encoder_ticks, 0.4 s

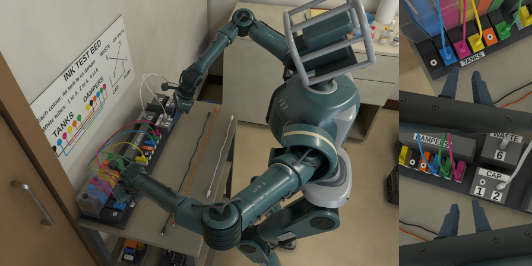R joints 111 24 -123 97 90 -46 45, 540 -59 99, 36 20 -91, 49 -87 0, 25. L joints 103 62 -113 89 102 -56 -13, 551 334 98, 31 -24 -92, -60 -80 0, 25. Torso joints 358. Base. Camera 142 836 986, 22 -67 -71, -96 -28 -3
3315,2318,650,3150,3067,1521,2559,25,3224,2748,764,3060,3207,1405,1898,25,358,0,0,2048

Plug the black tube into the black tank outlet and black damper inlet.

3309,2349,688,3107,3238,1370,2266,25,3263,2707,745,3031,3225,1239,1798,25,358,0,0,2048
